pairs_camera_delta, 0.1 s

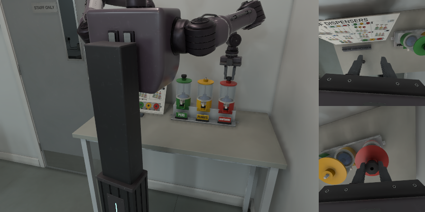R 399 -163 1258, 2 92 40, 90 16 -41, 31. L -77 -333 1367, 2 92 39, 90 16 -41, 45. Base. Camera 1491, -2 -92 -39

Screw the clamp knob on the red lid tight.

R: position x=+0 y=+0 z=-1 rotation rx=+0.4 ry=+25.0 rz=+10.7 grip=-31 | L: position x=+0 y=+0 z=+0 | base forward=+0 left=+0 turn_left=+0.0
